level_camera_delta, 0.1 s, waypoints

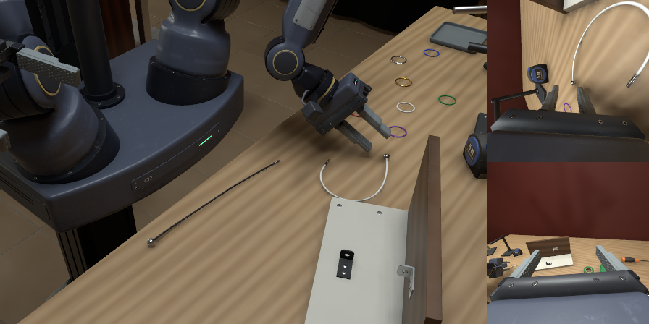R -214 307 466, 93 14 -34, -35 2 -94, 110. L 240 596 792, 76 62 -21, -59 79 17, 35. Camera 1439, 0 64 77, 100 0 0

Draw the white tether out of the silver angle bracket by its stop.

R500500500 L476442507500500500509
